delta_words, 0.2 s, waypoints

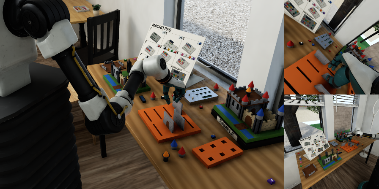R 131 610 1010, 2 100 0, 83 -1 56, 23, tips 15 28 124, 24 66 125, 6 65 125, -10 40 66, -21 39 59. Base. Camera 728, 0 50 87, 100 0 0

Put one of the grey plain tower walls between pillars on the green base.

R right 28 up 2 near 46 cw 13 tipleft 1 close 1t500499499i500501500m500500500r500500499l501500499 B500500500
